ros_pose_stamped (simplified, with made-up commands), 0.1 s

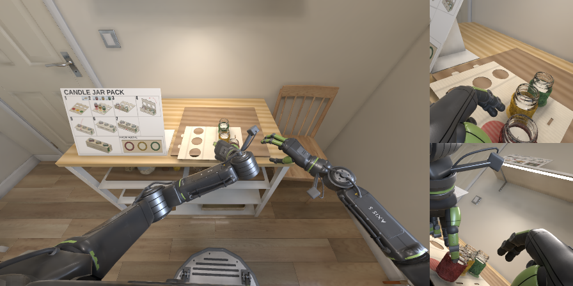R 485 -200 106, 55 56 -62, 44 44 79, 71, tips 15 4 125, 24 90 125, 6 90 126, -10 41 66, -21 39 60. L 521 -52 77, 63 -33 -71, -48 -88 -1, 77, tips 15 -1 124, 24 -93 126, 7 -93 125, -10 -40 66, -22 -39 59. Base. Head 2 46. Camera 102 0 533, 70 3 -72, 4 -100 0
right_pose: {position: {x: 0.4846, y: -0.1997, z: 0.1058}, orientation: {x: 0.343, y: 0.832, z: 0.404, w: 0.165}}
right_gripper: {position: 0.0714}
right_thumb: {thumb_x: 0.0151, thumb_y: 0.0037, thumb_z: 0.1245}
right_index: {index_x: 0.0235, index_y: 0.0901, index_z: 0.1253}
right_middle: {middle_x: 0.0059, middle_y: 0.0901, middle_z: 0.1255}
right_ring: {ring_x: -0.0098, ring_y: 0.0406, ring_z: 0.0660}
right_little: {little_x: -0.0214, little_y: 0.0391, little_z: 0.0596}
left_pose: {position: {x: 0.5215, y: -0.0523, z: 0.0771}, orientation: {x: 0.895, y: -0.228, z: 0.373, w: 0.090}}
left_gripper: {position: 0.0766}
left_thumb: {thumb_x: 0.0154, thumb_y: -0.0011, thumb_z: 0.1245}
left_index: {index_x: 0.0239, index_y: -0.0925, index_z: 0.1256}
left_middle: {middle_x: 0.0067, middle_y: -0.0928, middle_z: 0.1255}
left_ring: {ring_x: -0.0099, ring_y: -0.0399, ring_z: 0.0661}
left_little: {little_x: -0.0216, little_y: -0.0394, little_z: 0.0590}
base: {forward: 0.0000, left: 0.0000, turn_left: 0.000}
head: {pan: 0.035, tilt: 0.796}

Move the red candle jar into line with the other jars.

right_pose: {position: {x: 0.4846, y: -0.1998, z: 0.1060}, orientation: {x: 0.343, y: 0.832, z: 0.404, w: 0.165}}
right_gripper: {position: 0.0718}
right_thumb: {thumb_x: 0.0152, thumb_y: 0.0038, thumb_z: 0.1245}
right_index: {index_x: 0.0240, index_y: 0.0909, index_z: 0.1252}
right_middle: {middle_x: 0.0058, middle_y: 0.0902, middle_z: 0.1255}
right_ring: {ring_x: -0.0099, ring_y: 0.0406, ring_z: 0.0655}
right_little: {little_x: -0.0210, little_y: 0.0392, little_z: 0.0594}
left_pose: {position: {x: 0.5358, y: -0.0609, z: 0.0599}, orientation: {x: 0.895, y: -0.228, z: 0.372, w: 0.091}}
left_gripper: {position: 0.0770}
left_thumb: {thumb_x: 0.0155, thumb_y: -0.0008, thumb_z: 0.1244}
left_index: {index_x: 0.0238, index_y: -0.0927, index_z: 0.1256}
left_middle: {middle_x: 0.0067, middle_y: -0.0930, middle_z: 0.1255}
left_ring: {ring_x: -0.0100, ring_y: -0.0402, ring_z: 0.0655}
left_little: {little_x: -0.0215, little_y: -0.0395, little_z: 0.0585}
